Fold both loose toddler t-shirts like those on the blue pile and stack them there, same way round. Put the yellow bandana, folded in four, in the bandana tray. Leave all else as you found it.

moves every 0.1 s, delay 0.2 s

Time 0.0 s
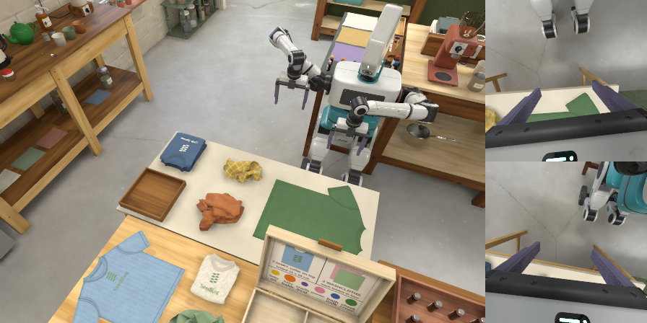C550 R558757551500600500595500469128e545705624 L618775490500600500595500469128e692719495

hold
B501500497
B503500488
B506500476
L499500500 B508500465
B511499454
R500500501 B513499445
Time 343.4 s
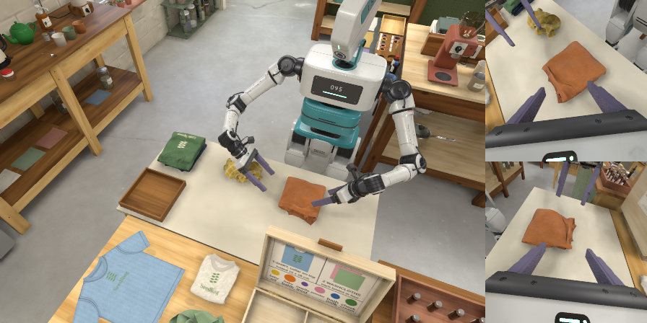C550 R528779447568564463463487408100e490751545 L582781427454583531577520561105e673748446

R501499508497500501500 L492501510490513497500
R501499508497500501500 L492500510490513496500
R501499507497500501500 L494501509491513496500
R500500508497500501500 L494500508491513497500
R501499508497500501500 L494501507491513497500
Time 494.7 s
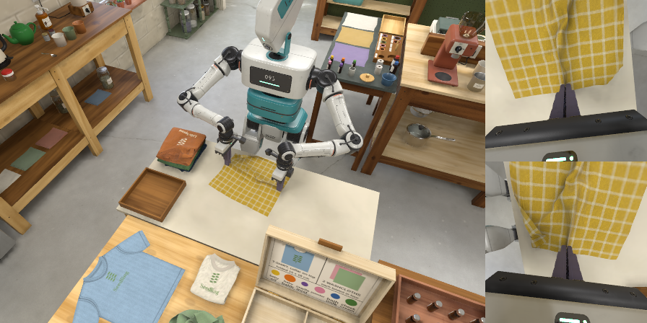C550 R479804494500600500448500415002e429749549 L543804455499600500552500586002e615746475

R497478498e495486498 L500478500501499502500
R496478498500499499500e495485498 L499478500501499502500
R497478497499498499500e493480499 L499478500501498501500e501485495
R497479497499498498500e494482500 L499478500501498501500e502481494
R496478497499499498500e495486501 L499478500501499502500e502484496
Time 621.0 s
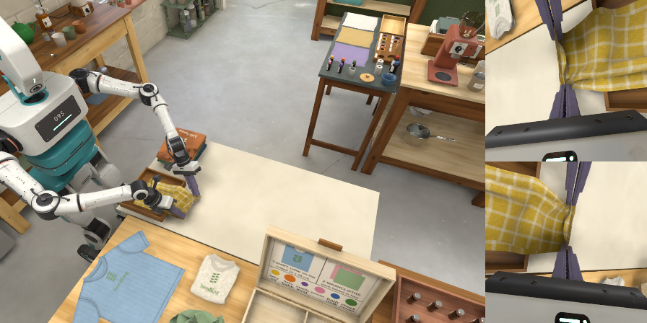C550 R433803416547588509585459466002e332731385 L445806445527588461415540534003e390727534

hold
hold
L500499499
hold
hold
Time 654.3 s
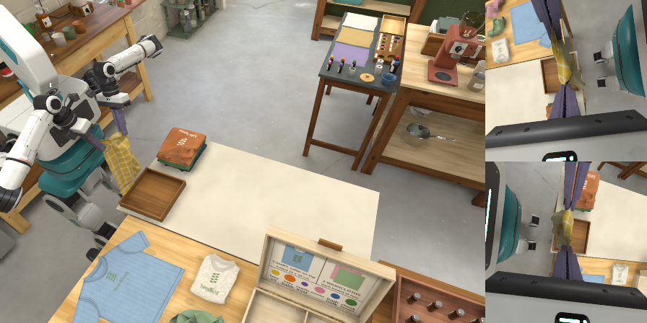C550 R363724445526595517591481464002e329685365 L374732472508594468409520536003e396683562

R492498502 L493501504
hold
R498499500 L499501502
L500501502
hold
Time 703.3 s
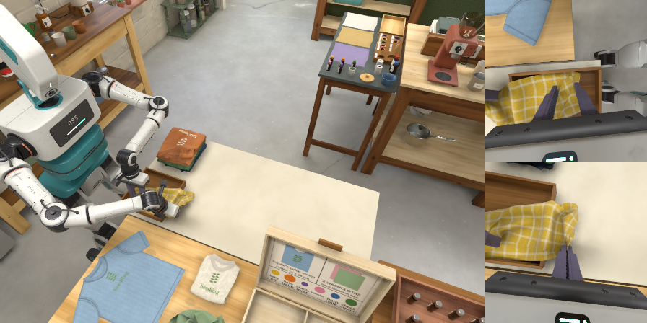C550 R426803420515592536593499463002e344732374 L381802436497599489405500531042e403732516

hold
L501501500500500500515
L501503499
L500505500
L500507500
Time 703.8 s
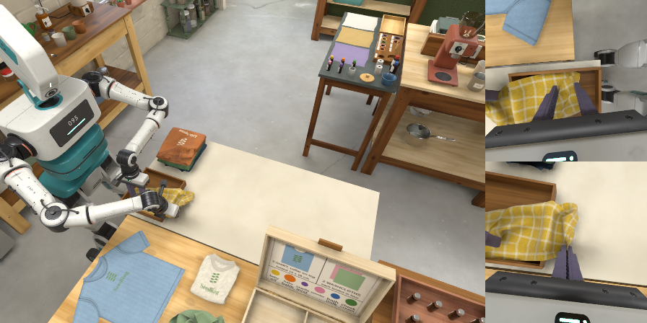C550 R426803420516592536593499463002e344732374 L381802436497599490405500531042e403732515

L500507500
L500507500
L500507500
L501507500
L501505500
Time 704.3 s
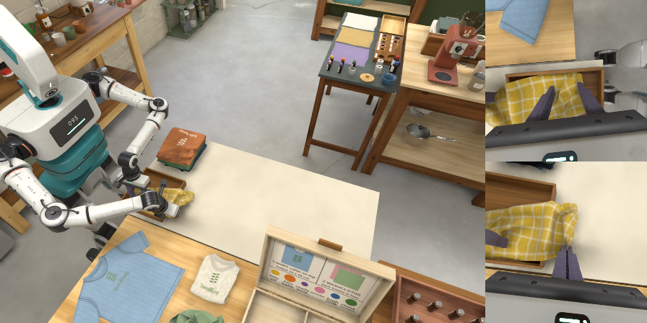C550 R426803420516592535593499463002e344732374 L382806436497599490405500531057e403733515

L500504499
L500502499
hold
hold
L500501500500500500497
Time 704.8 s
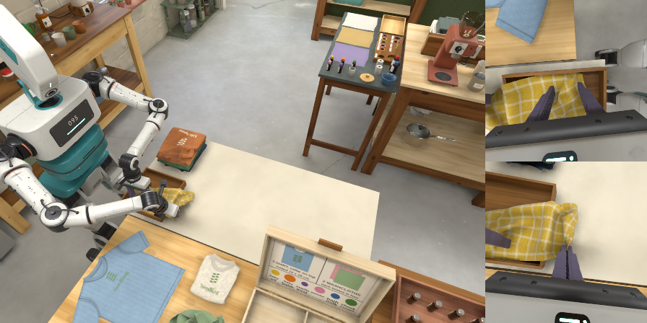C550 R426803420516592535593499463002e344732374 L382808436497599490405500531057e402734515

L501501500
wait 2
L500501500499500500497
hold
L500501500500499500497
hold
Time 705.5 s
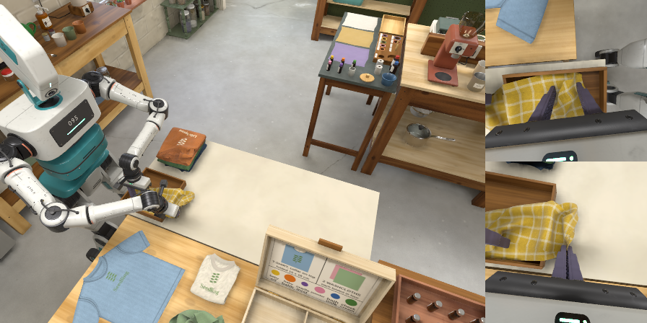C550 R426803420516592535593499463002e344732374 L382808436497599490405500531052e402734515

L500501500500500500497
hold
L501501500500500500497
hold
L500501500500500500497
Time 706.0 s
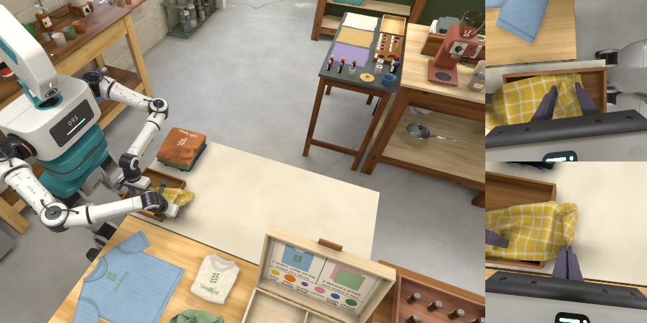C550 R426803420516592535593499463002e344732374 L382808436497599490405500531043e402734515

hold
L500501500500500500497
hold
L500501500500500500497
hold
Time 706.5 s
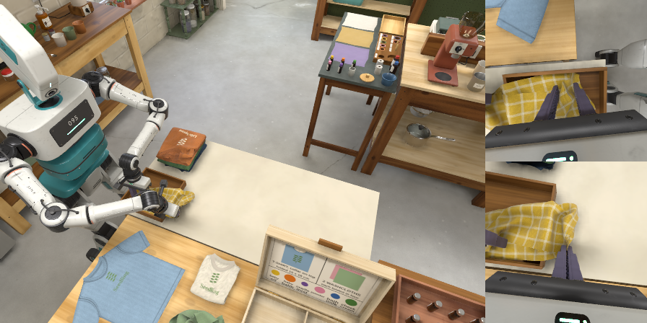C550 R426803420516592535593499463002e344732374 L382808436497599490405500531037e402734515

L500501500500500500497
hold
L500501500500500500497
hold
L500501500500500500497
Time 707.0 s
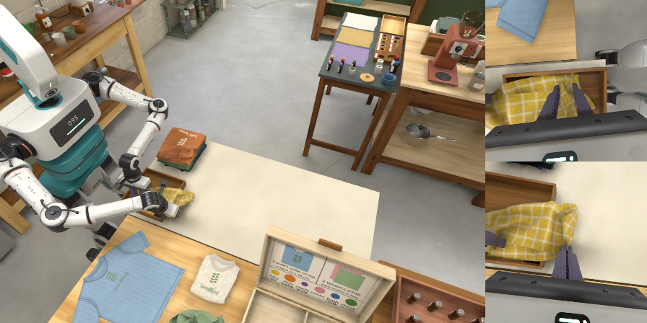C550 R426803420516592535593499463002e344732374 L382808436497599490405500531029e402734515

hold
L500501500500500500497
hold
L500501500500500500497
hold
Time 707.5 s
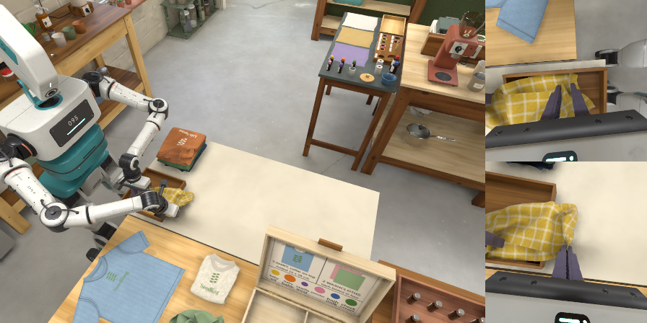C550 R426803420516592535593499463002e344732374 L382808436497599490405500531023e402734515

L500501500500500500497
hold
L500501500500500500497
hold
L500501500500500500497
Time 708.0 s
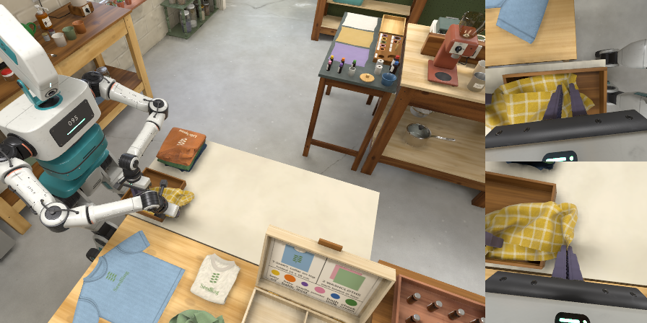C550 R426803420516592535593499463002e344732374 L382808436497599490405500531015e402734515

hold
L500501500500500500497
hold
L500501500500500500497
hold
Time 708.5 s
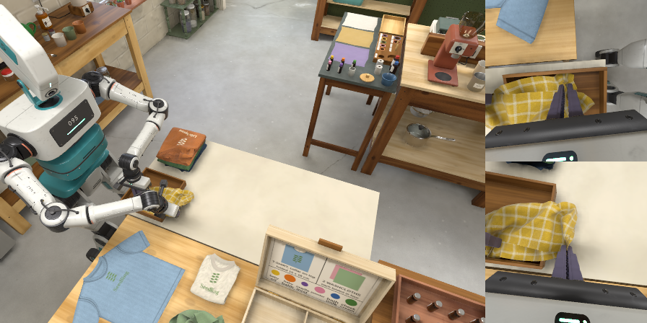C550 R426803420516592535593499463002e344732374 L382808436497599490405500531009e402734515

hold
hold
hold
L501501500
hold
hold
L502501500
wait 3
L502501500
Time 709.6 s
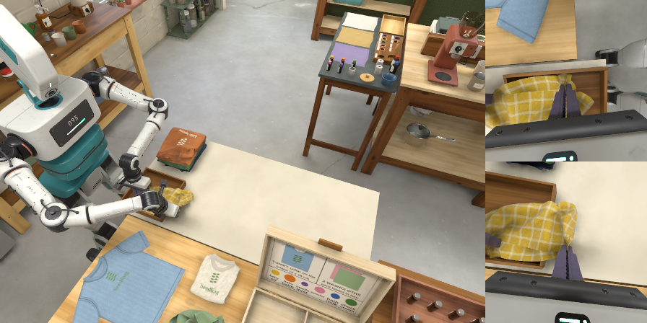C550 R426803420516592535593499463002e344732374 L382808436497599490405500531004e402734515

hold
hold
L502501499
hold
hold
L501501500
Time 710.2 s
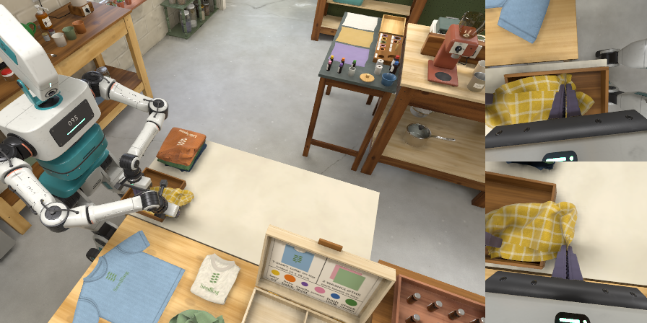C550 R426803420516592535593499463002e344732374 L383808435497599490405500531004e402734515

hold
hold
L501501500
hold
hold
L501501500500500500497
hold
hold
L501501500500500500504
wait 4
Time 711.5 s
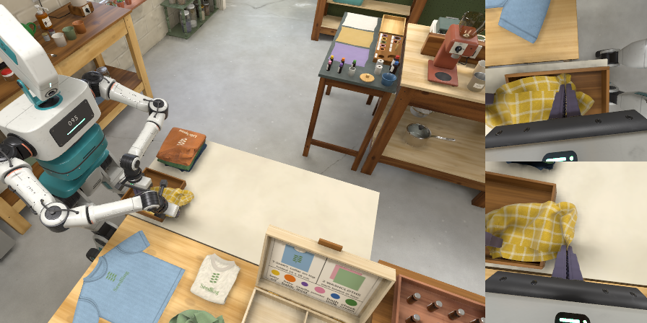C550 R426803420516592535593499463002e344732374 L383808435497599490405500531003e402734515

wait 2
R500499500499500500500 L500499500498500500500
R500496499497500500500 L500495500496500499500
R500492500495500501500 L500489502494501499500
R500490501494500501500 L500485503493502498500
R500488501494500501500 L500484504493502498500
R500487501495500501500 L501483505494502499500
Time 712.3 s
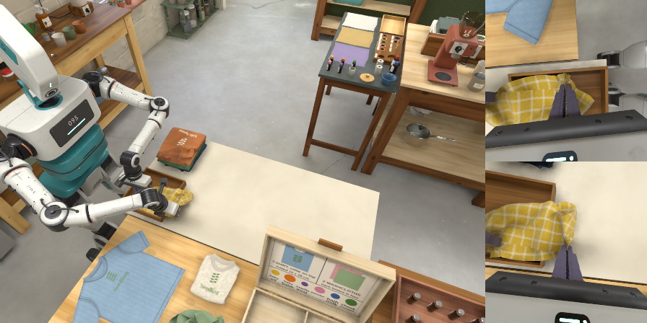C550 R426801420516593533593498463002e345730374 L383806435498599486405502531004e403734518

R500487502495500501500 L501483505494502500500
R501488503495500501500 L500483505493501500500
R502487504494500501500 L501484506493501499500
R502487505494500501500 L502484506494501499500
R502487507495501501500 L502484506495501500500
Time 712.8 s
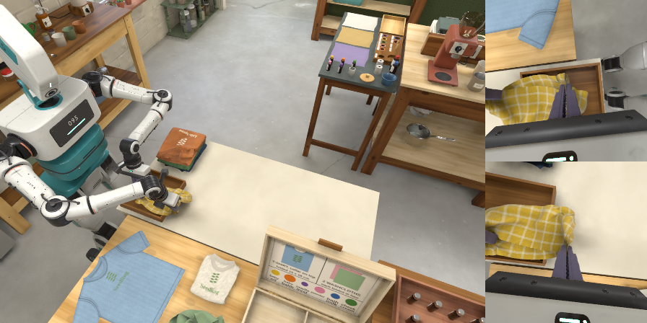C550 R426795421514596523593495463002e348724376 L383797438499596474406509534004e406731529

R502487507496501501500 L502484507495500500500
R502487507496500501500 L502485508495500500500
R503487508495500501500 L502485508495501500500
R503487509495500501500 L502485508495501500500
R503487509495500501500 L502485508496501500500
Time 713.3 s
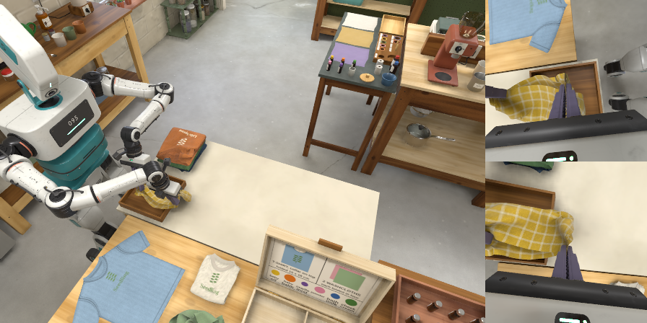C550 R427787424512598513593493463002e352719381 L385788442500592462407514534004e406729540

R503486509495501501500 L502485508495501500500
R503486509495501501500 L502485509495501500500
R503486509496500500500 L502486510494501500500
R502487509496500500500 L503486509493501500500e495494527
R503486509496501501500 L503486509493501501500e493497526
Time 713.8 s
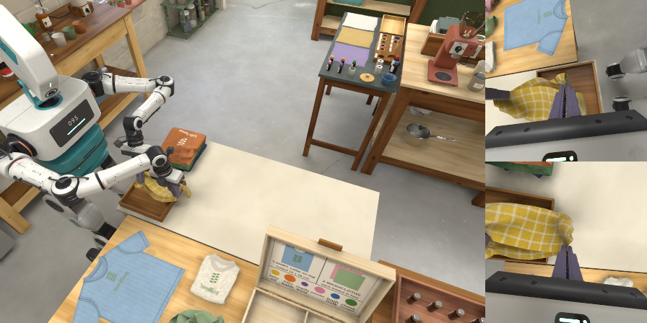C550 R429780429511599504592491463002e356713390 L386780446500589454408517534004e405727550

R503487510496501501500 L503486509492502501500e491499527
R503487511496500500500 L503486510492502501500
R503487510496500500500 L503486510492502501500
R503487510496500501500 L502487510492502501500
R503487511496501501500 L503488511492501501500
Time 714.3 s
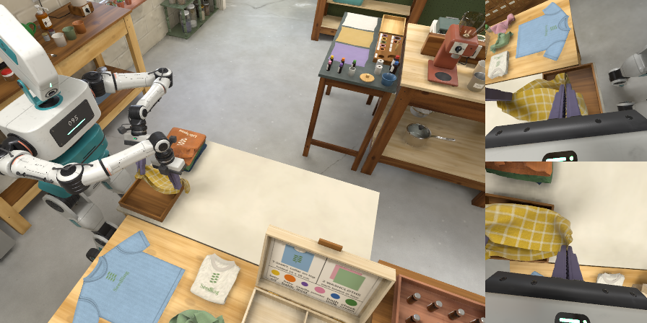C550 R430772435510599495592489463002e360708398 L387771452497581441408521534004e401726565

R503488511495501500500 L504488511492501501500
R503488510495500500500 L503488510493502501500
R503490509497500500500 L503491509494502501500
R502493507498500500500 L502494506495501500500
R501496503499500500500 L501497503
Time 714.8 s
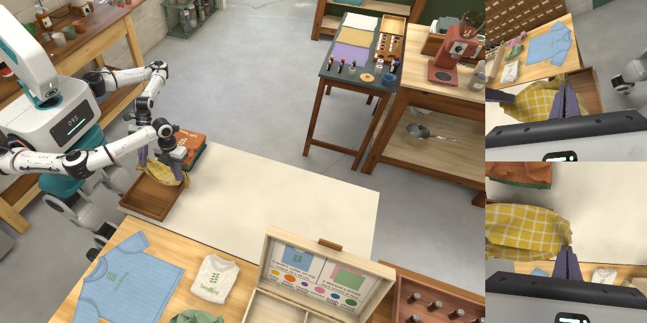C550 R432765440509599487592487463002e362704410 L389764458494571430409525533004e393725579

R500499500
hold
hold
hold
hold
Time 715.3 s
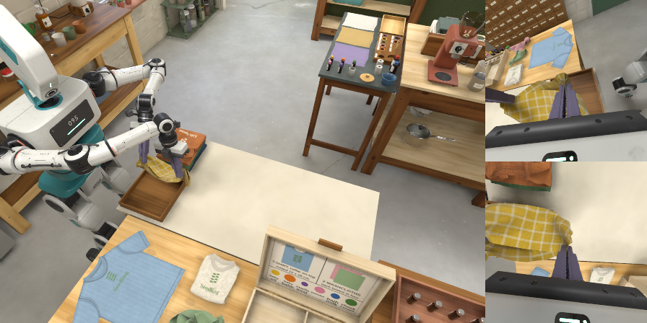C550 R432763442509599485592486463002e362703413 L389763459493568427409526533004e390725583

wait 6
R501500500
R503500499499500500500 L500500500499500501500
R504500498 L499500499
R504500497499500501500 L499500499499501500500
R504500496498501501500 L498500499498501500500
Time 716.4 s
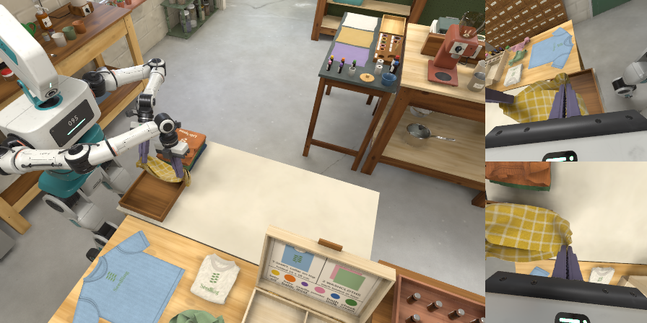C550 R433763442509598485592486463002e362703414 L389763459493568427409526532004e390725583

R505500497
R504500498499500500500 L499500500
R503500498499500500500 L499500499499500500500
hold
hold
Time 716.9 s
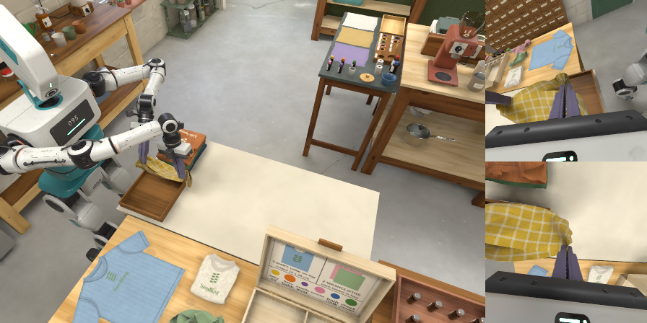C550 R435763440507598483592487463002e363703419 L389763459492566426409526533004e389725584

hold
hold
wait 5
R502501502501499499500 L502501502501500500500
R503502504503499498500 L504502505502500500500
R504505506505499497500 L506504507503500500500
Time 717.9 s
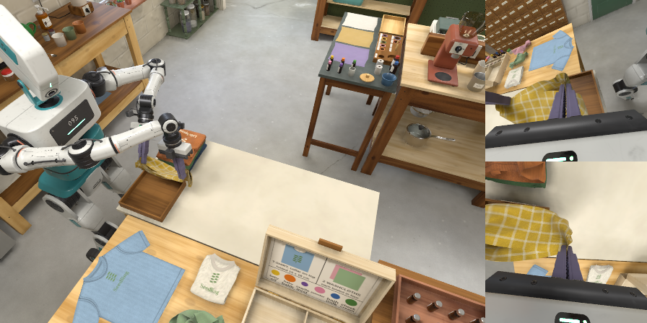C550 R436763440507598482592486463002e363703420 L388763459492566425409526533004e389726584

R506507509506499496500 L507506508503499500500
R506508509507499496500 L507508508504499499500
R505509508507499496500 L506509507504499499500
R504510505506499496500 L505510504504499499500
R503511502505499497500 L504512502504499500500
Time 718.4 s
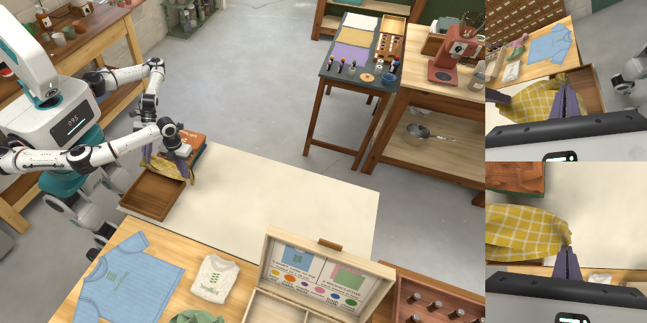C550 R438766444513599491592484464002e363705415 L391766463493570429409525533004e388725585

R503512501 L502512500504499500500
R502513500502500499500 L502513500504499500500
R502512501 L502513501503499500500
R501512499 L501512500503499500500
R501510500501499500500 L500509500
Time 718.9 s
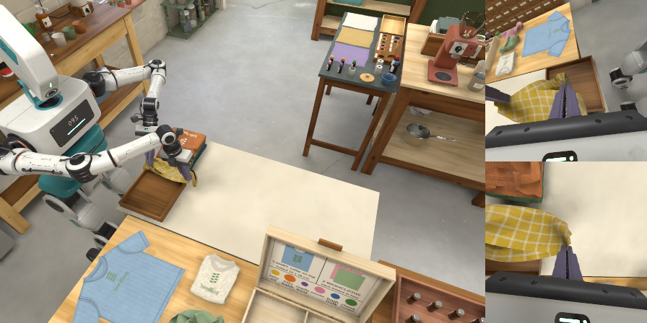C550 R440773445518598499591483463002e362709409 L394773464494575434408522533004e390726583

R501507500 L501507500501500500500
R500504500 L500504500501500501500
hold
hold
hold
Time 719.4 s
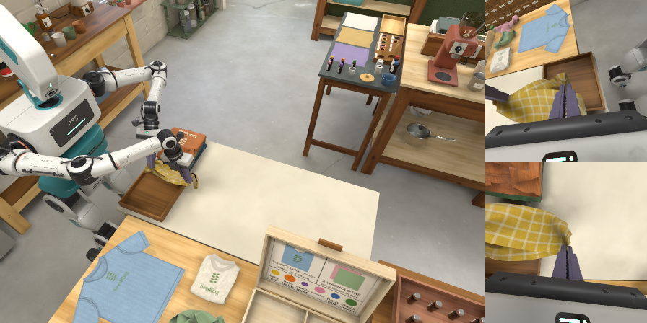C550 R440777445518598500592483464002e362712408 L394777464494577437408520533004e391728581

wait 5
R500502500 L500502500501500499500
R499505499501500500500 L500505499502500499500
R499507496 L499507496502499499500
R499508494502500500500 L499508494503499499500
R498508493503500501500 L497508493504499499500
R497507493503500501500 L497507492504499499500e510498484
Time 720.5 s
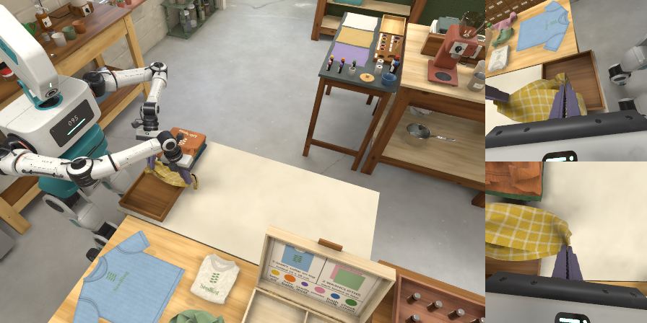C550 R440778445518598501592484464002e362713407 L394778463495578438408521534004e392728580

R497506491503500501500 L497506491504499499500e510499483
R497505491503500500500 L497505491504499499500
R497505490503499500500 L497505491504499500500
R497505491503499501500 L497504491503500500500
R497505491503500501500 L497504491503500500500
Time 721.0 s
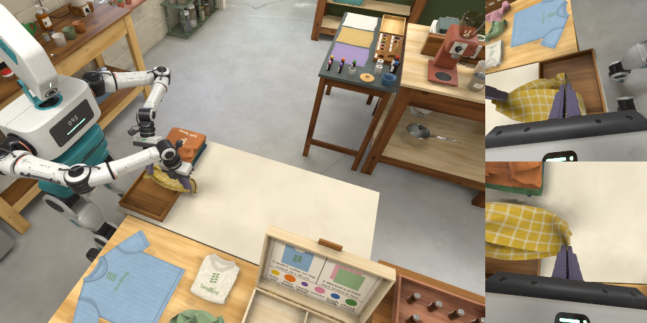C550 R439782440517598506592487463002e361715401 L392782459498583444408520533004e397729571

R497505491502500500500 L497505491503499499500
R496505490502500500500 L496505490503499499500
R497505491503500500500 L496506491504499500500
R497505492503500500500 L497506491504499500500
R497506491503499500500 L498506492504500500500
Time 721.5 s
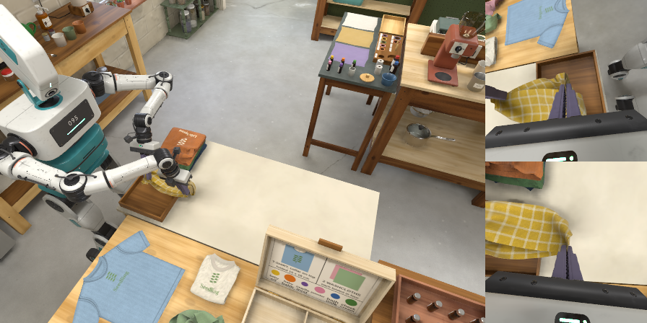C550 R437785435516598511592489463002e358718394 L390785454499586450407518533004e401731562

R496506492503499500500 L498506492504500500500
R497506492503500500500 L497507492505499500500
R497506492503500500500 L497507492505499499500
R497506492503500500500 L497507492504499499500
R497506493503500500500 L498507492504499500500
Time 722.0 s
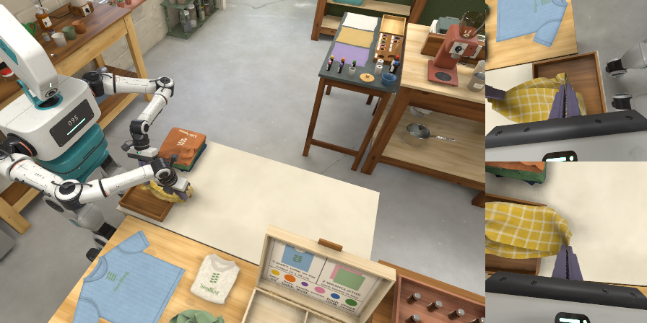C550 R435788430516597517593491463002e356720388 L389788449499590457407515534004e404731551

R497506493503500500500 L497507493504500500500
R498505494503500500500 L498506495504500500500
R498504496 L499505496
R499502498
L499500499500500500500
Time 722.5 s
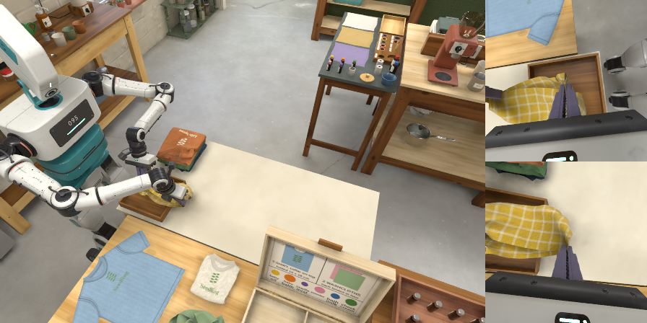C550 R434791426516596522593493463002e353723384 L388792445500593464407513534004e405732542

hold
hold
hold
R499502500501500500500 L500502500501500500500
R499503499 L499504499502500500500
